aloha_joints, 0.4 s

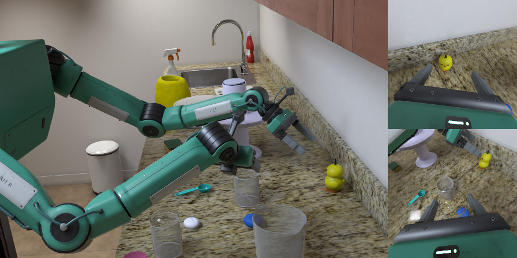R joints 52 10 -39 75 -111 71 -40, 724 46 175, 18 75 -64, 97 -24 0, 74. L joints 52 17 -22 61 -144 56 -9, 898 256 155, 74 -24 -63, -31 -95 1, 100. Torso joints 779. Base. Camera 853 -1050 687, -21 92 -34, 98 20 -8
[0.900, 0.293, -0.377, 1.061, -2.514, 0.979, -0.159, 0.91, 0.899, 0.174, -0.675, 1.306, -1.929, 1.245, -0.690, 0.68, 0.779, 0.000, 0.000, 0.000]

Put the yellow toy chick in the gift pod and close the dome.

[0.971, 0.205, -0.381, 0.788, -2.592, 0.703, -0.144, 0.55, 0.899, 0.174, -0.675, 1.307, -1.928, 1.245, -0.690, 0.58, 0.779, 0.000, 0.000, 0.000]
